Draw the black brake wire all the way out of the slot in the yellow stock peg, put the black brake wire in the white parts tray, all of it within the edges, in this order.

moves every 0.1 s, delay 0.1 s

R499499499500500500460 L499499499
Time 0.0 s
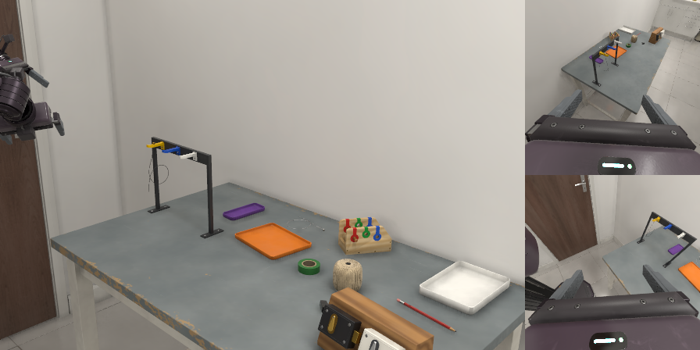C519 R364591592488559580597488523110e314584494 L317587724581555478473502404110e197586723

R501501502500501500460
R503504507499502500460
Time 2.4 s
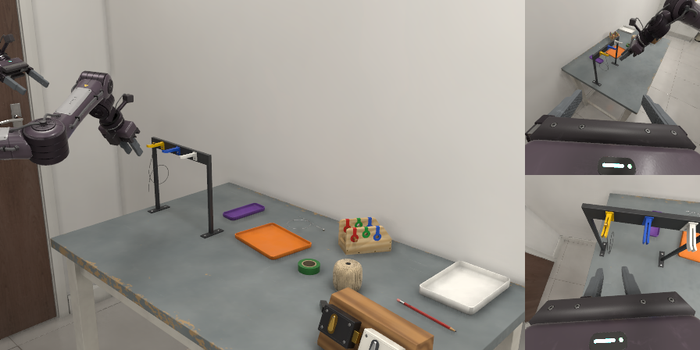C519 R402630692530581551586501449033e372591585 L317587724581555478473502404110e197586723

R502500508
R501499502500501500500
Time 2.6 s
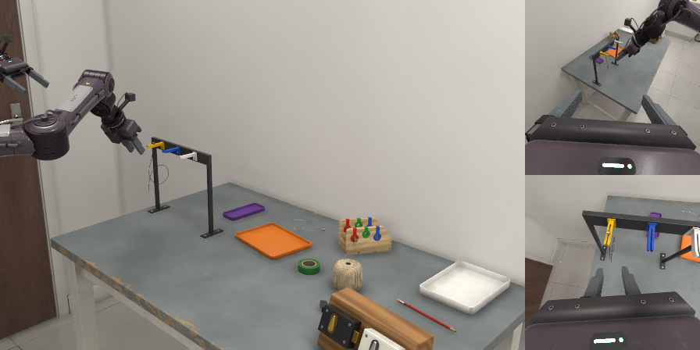C519 R402630694531581550585500447033e372590587 L317587724581555478473502404110e197586723

hold
hold
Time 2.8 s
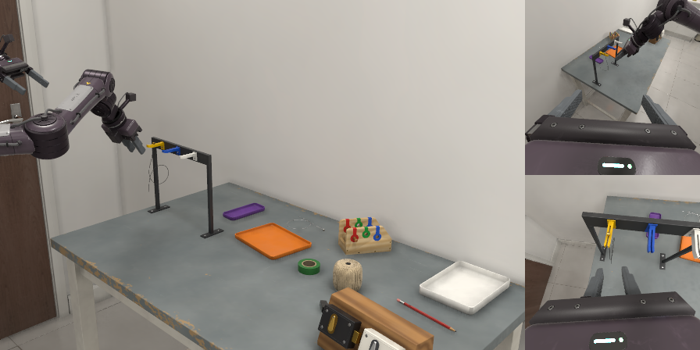C519 R402630695531581550585500447033e371590588 L317587724581555478473502404110e197586723

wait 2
R499499498
R499498497
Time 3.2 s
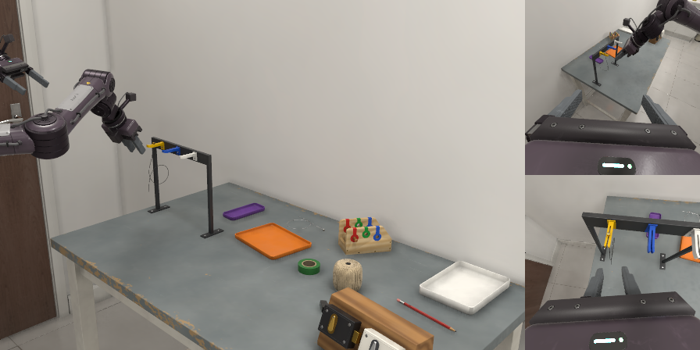C519 R402630695531581550585500447033e371590588 L317587724581555478473502404110e197586723

hold
hold
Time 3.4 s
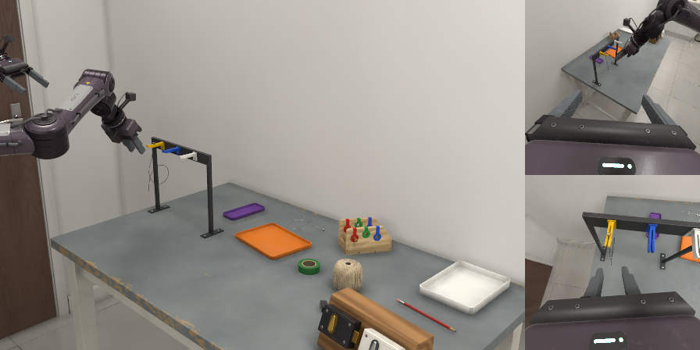C519 R402630694531581550585500447033e371590588 L317587724581555478473502404110e197586723

hold
R501504501
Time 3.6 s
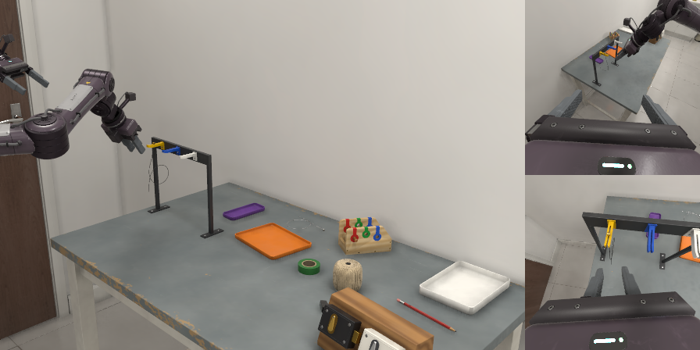C519 R402630694531581550585500447033e371590588 L317587724581555478473502404110e197586723

R503509506
R505517512
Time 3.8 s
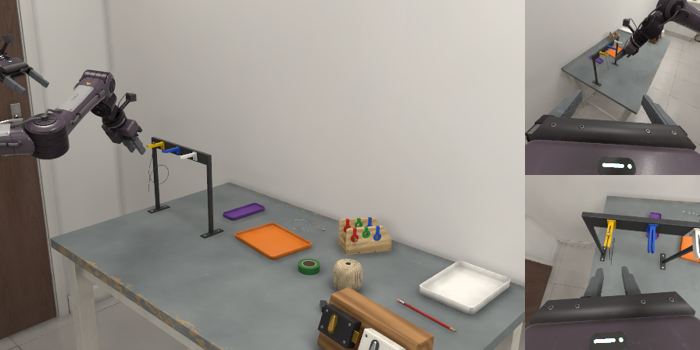C519 R402632695531581550585500447033e371590589 L317587724581555478473502404110e197586723

R508524516
R509526518
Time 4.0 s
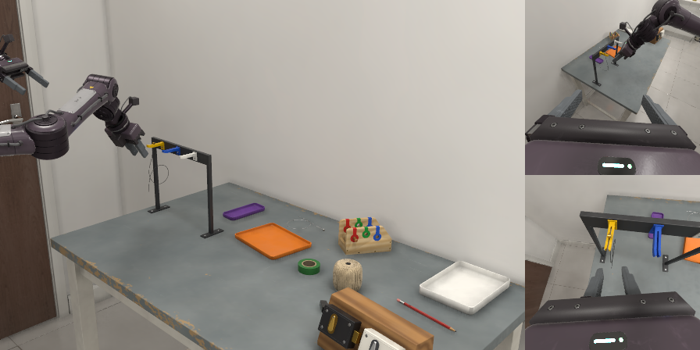C519 R404636699531581549585500447033e370591591 L317587724581555478473502404110e197586723

R509522518501501499500
R508516515
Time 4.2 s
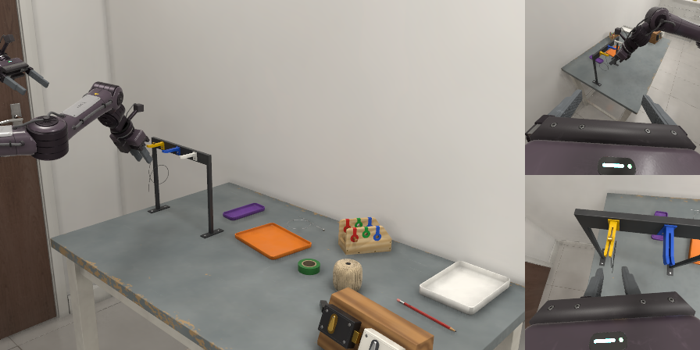C519 R407643704532581549584500446033e368594597 L317587724581555478473502404110e197586723

R507510511
R505506507
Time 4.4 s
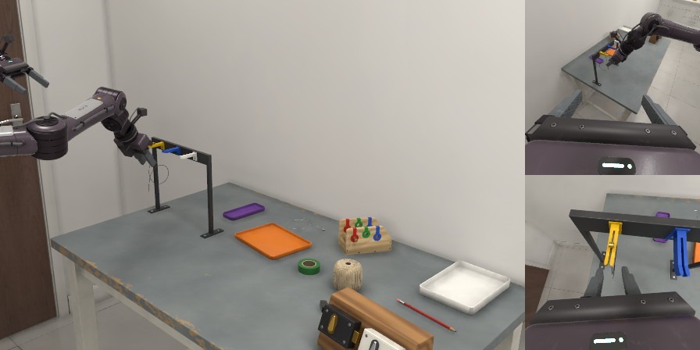C519 R409646707532581549584500446033e366594601 L317587724581555478473502404110e197586723

R503503504
R501501501
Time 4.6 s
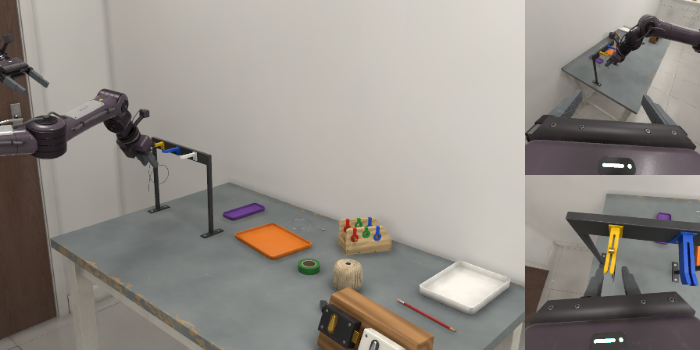C519 R409646708532581550584500446033e366594602 L317587724581555478473502404110e197586723

hold
hold
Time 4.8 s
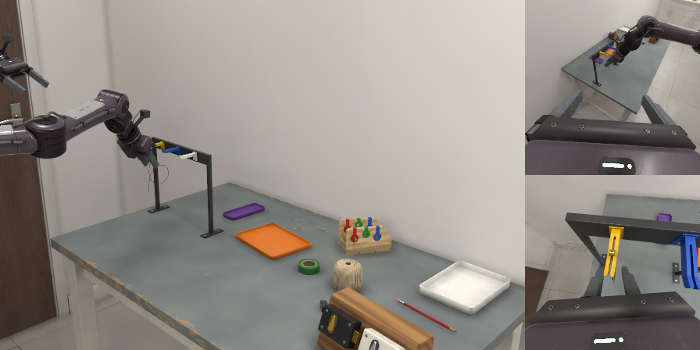C519 R409647709532581550584500446033e365594603 L317587724581555478473502404110e197586723

R500499498500500500467
hold
hold
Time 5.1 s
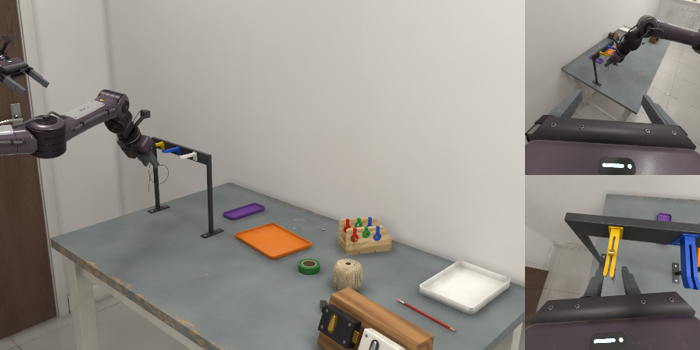C519 R410647709532581549584500446033e365594603 L317587724581555478473502404110e197586723

hold
hold
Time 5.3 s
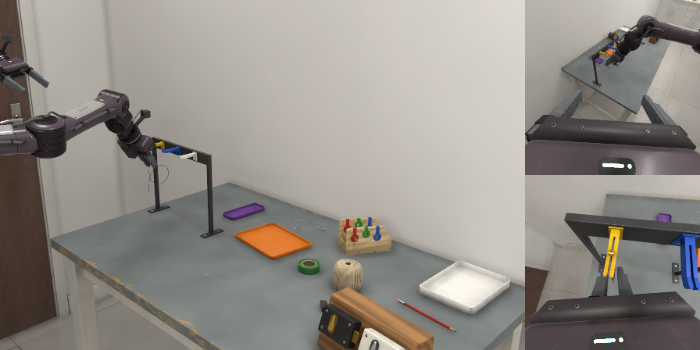C519 R410647709532581549584500446009e365594603 L317587724581555478473502404110e197586723

hold
hold
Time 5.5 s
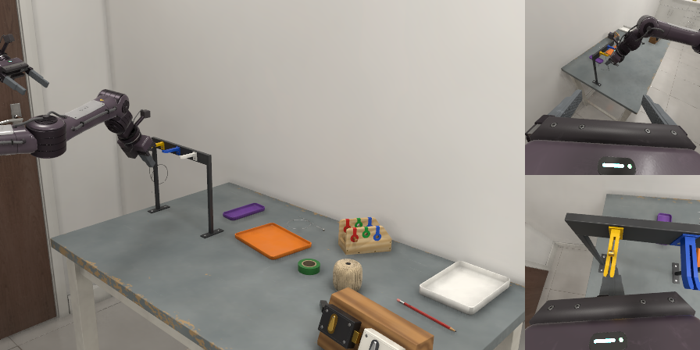C519 R410647709532581549584500446000e365594603 L317587724581555478473502404110e197586723

hold
hold
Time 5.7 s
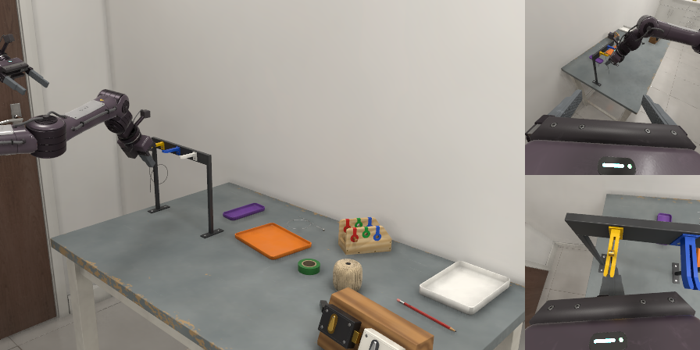C519 R410647709532581549584500446000e365594603 L317587724581555478473502404110e197586723

R499498497
R498497496
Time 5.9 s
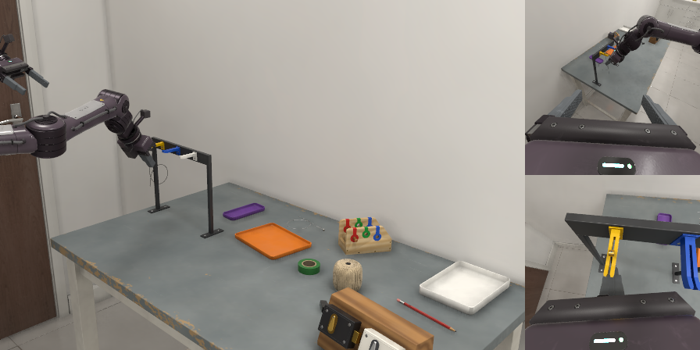C519 R410647709532581549584500446000e365594603 L317587724581555478473502404110e197586723

R496496495
R494496492
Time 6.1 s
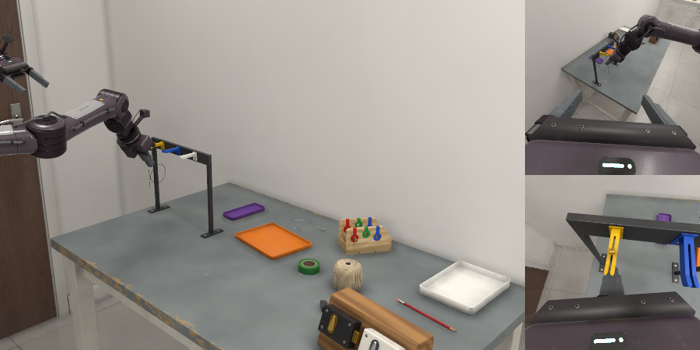C519 R409646708532581550584500446000e366594602 L317587724581555478473502404110e197586723

R491497490
R490498489
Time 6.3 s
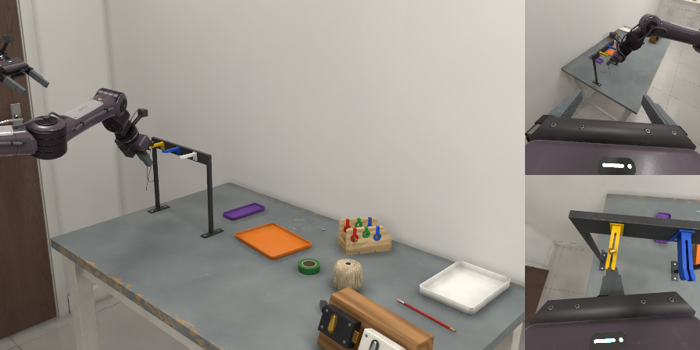C519 R407645706532581550584500446000e367595599 L317587724581555478473502404110e197586723

R489499488
R489499487
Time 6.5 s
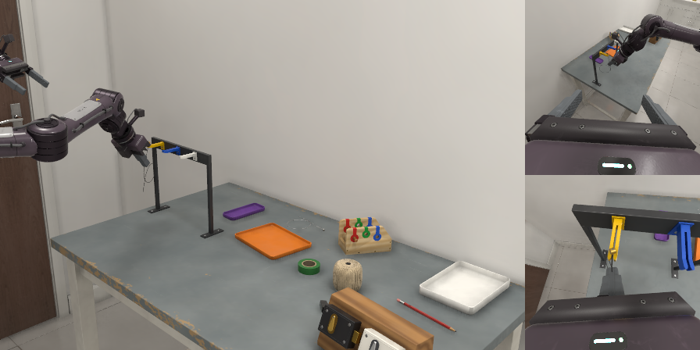C519 R405645705532581550584500446000e367595598 L317587724581555478473502404110e197586723

R489499488
R491499489
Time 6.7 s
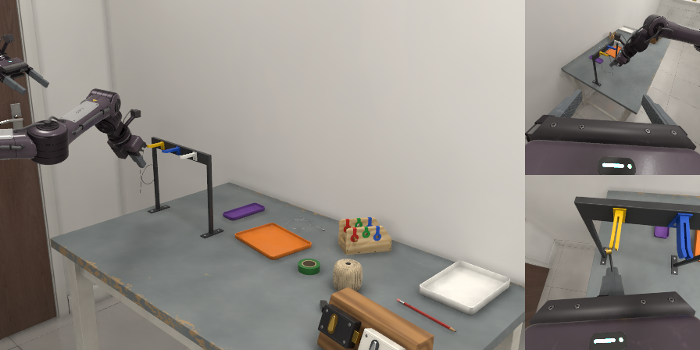C519 R403645702532581550584500446000e369596595 L317587724581555478473502404110e197586723

R493500491
R495500495
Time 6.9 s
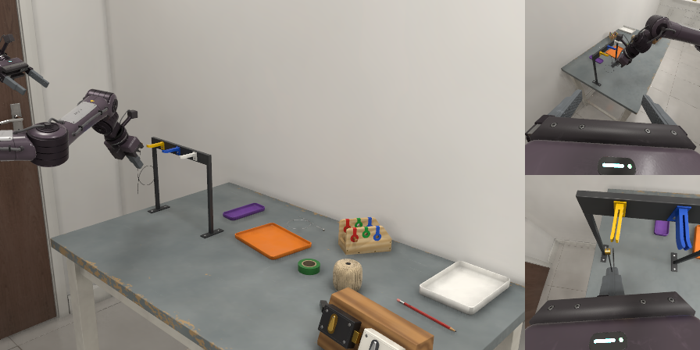C519 R401645700532581550584499446000e370596592 L317587724581555478473502404110e197586723

R498499497
hold
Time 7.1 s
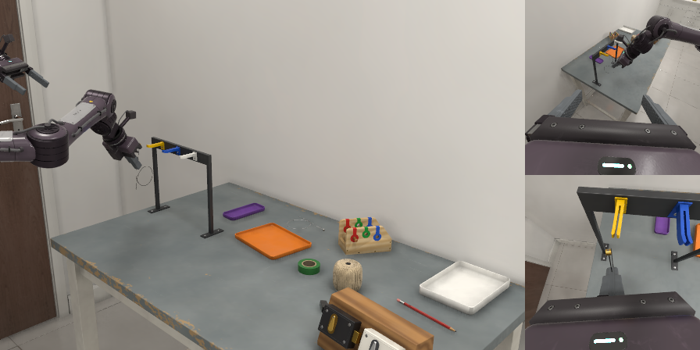C519 R400645700532581550584500446000e370597591 L317587724581555478473502404110e197586723

hold
hold
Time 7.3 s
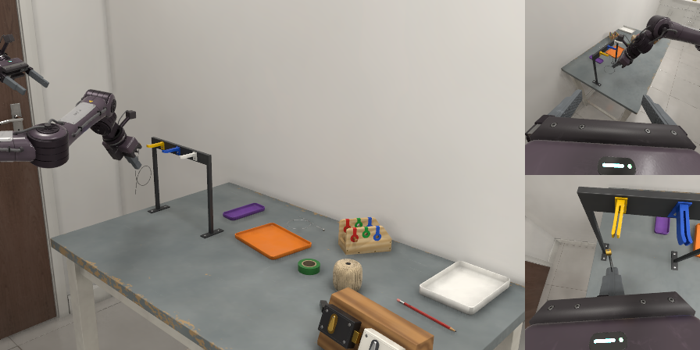C519 R400645700532581549584500446000e370597591 L317587724581555478473502404110e197586723

B500499501
B500496502
